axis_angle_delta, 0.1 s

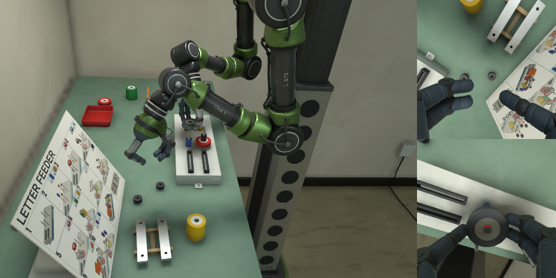R 233 -17 142, 1 -1 -100, 43 -90 1, 49, tips 0 -33 145, 12 34 147, -12 33 146. L 361 258 177, 0 0 -100, 84 54 0, 32, tips 0 25 130, 12 -24 131, -12 -24 131. Base. Camera 324 1027 773, -13 -82 -55, -99 9 9

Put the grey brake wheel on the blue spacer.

right position: 0.0 0.0 -2.5; rotation: 0.53 -0.83 -0.15 0.1; gripper: 3.5; thumb: 0.0 1.6 -0.4; index: 0.0 -1.4 -0.3; middle: 0.0 -1.3 -0.2
left position: 0.0 0.0 0.0; gripper: 3.2; thumb: 0.0 0.0 0.0; index: 0.0 -0.1 0.0; middle: 0.0 0.0 0.0
base: 0.0 0.0 0.0
